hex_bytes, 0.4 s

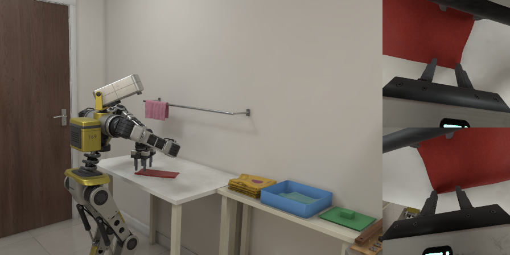R -299 611 2085, 0 100 0, 97 0 -24, 44. L -274 610 2188, 0 100 1, -97 0 24, 45. Base. Camera 649, 1 16 99, 100 -4 0

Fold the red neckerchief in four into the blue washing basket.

8068018DD7FF7FA7F39888067FD8D980080080097A800800800
